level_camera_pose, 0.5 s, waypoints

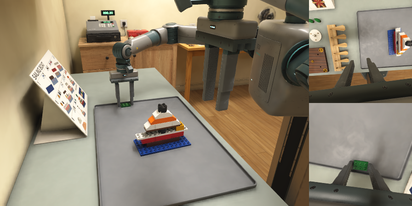R -145 476 1019, 0 100 0, -95 -1 -32, 54. L 131 202 450, 0 100 0, -33 0 94, 43. Camera 1295, 0 42 91, 100 0 0
R464619505500600500405499468054 L533550363500600500467500594043

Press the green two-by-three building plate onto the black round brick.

R466614499500600500405500468037
